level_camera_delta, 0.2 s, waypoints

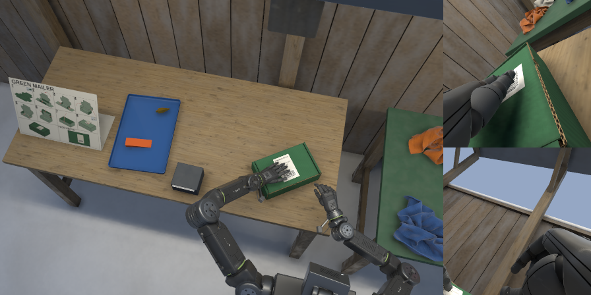R 348 1637 588, -38 46 80, -9 -88 46, 10, tips 13 23 104, 13 55 105, 6 37 62, -8 34 55, -18 33 50. L 183 1741 660, 18 97 14, -81 23 -54, 23, tips 46 -87 62, 23 -121 81, 0 -125 90, -15 -122 82, -33 -103 71. Base. Camera 2594, -2 90 43, 100 2 0

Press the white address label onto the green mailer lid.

R500501502500500500501t500500500i500499500m500499500l500500500 L499519500498501501488t499500500i500500499m505503503r500500500 B500500501
